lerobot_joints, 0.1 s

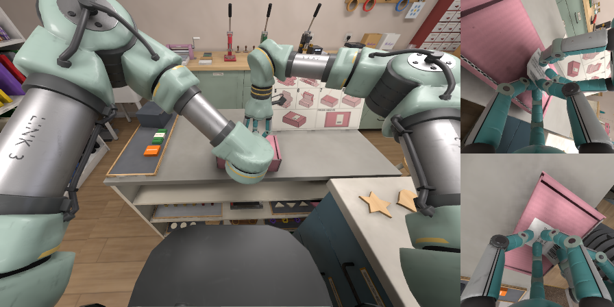R joints 108 20 -102 82 -105 106 30, 544 -90 949, -2 0 -100, -100 8 2, 15, tips 0 -15 147, 13 8 147, -13 8 147. L joints 120 -1 -117 125 -158 88 106, 486 -85 948, 77 -21 -60, 60 -5 80, 0, tips 0 8 145, 6 -3 144, -5 -3 143. Torso joints 261. Base. Head 0 45. Camera 108 -1 1299, 70 0 -71, 0 -100 0
{"right_j1.pos": 108.3, "right_j2.pos": 20.1, "right_j3.pos": -101.9, "right_j4.pos": 81.6, "right_j5.pos": -105.1, "right_j6.pos": 106.5, "right_j7.pos": 30.0, "right_grip.pos": 10, "right_thumb_x.pos": 0.0, "right_thumb_y.pos": -15.4, "right_thumb_z.pos": 146.8, "right_index_x.pos": 12.9, "right_index_y.pos": 7.8, "right_index_z.pos": 146.8, "right_middle_x.pos": -13.3, "right_middle_y.pos": 7.7, "right_middle_z.pos": 146.7, "left_j1.pos": 120.1, "left_j2.pos": -1.3, "left_j3.pos": -117.1, "left_j4.pos": 124.8, "left_j5.pos": -158.4, "left_j6.pos": 88.5, "left_j7.pos": 106.4, "left_grip.pos": 0, "left_thumb_x.pos": 0.0, "left_thumb_y.pos": 8.0, "left_thumb_z.pos": 144.7, "left_index_x.pos": 5.9, "left_index_y.pos": -3.5, "left_index_z.pos": 143.9, "left_middle_x.pos": -5.2, "left_middle_y.pos": -3.4, "left_middle_z.pos": 143.4, "t1.pos": 261.4, "forward.pos": 0.0, "left.pos": 0.0, "turn_left.pos": 0.0, "pan.pos": 0.0, "tilt.pos": 45.0}

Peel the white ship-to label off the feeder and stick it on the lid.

{"right_j1.pos": 107.0, "right_j2.pos": 20.8, "right_j3.pos": -101.5, "right_j4.pos": 84.0, "right_j5.pos": -106.4, "right_j6.pos": 104.5, "right_j7.pos": 32.7, "right_grip.pos": 10, "right_thumb_x.pos": 0.0, "right_thumb_y.pos": -15.4, "right_thumb_z.pos": 146.7, "right_index_x.pos": 12.2, "right_index_y.pos": 7.3, "right_index_z.pos": 146.8, "right_middle_x.pos": -13.4, "right_middle_y.pos": 7.7, "right_middle_z.pos": 146.7, "left_j1.pos": 120.1, "left_j2.pos": -1.3, "left_j3.pos": -117.1, "left_j4.pos": 124.8, "left_j5.pos": -158.4, "left_j6.pos": 88.5, "left_j7.pos": 106.4, "left_grip.pos": 0, "left_thumb_x.pos": 0.0, "left_thumb_y.pos": -3.6, "left_thumb_z.pos": 138.4, "left_index_x.pos": -8.5, "left_index_y.pos": 4.7, "left_index_z.pos": 133.6, "left_middle_x.pos": 8.9, "left_middle_y.pos": 5.6, "left_middle_z.pos": 133.4, "t1.pos": 261.4, "forward.pos": 0.1, "left.pos": 0.1, "turn_left.pos": 0.0, "pan.pos": -0.1, "tilt.pos": 45.0}
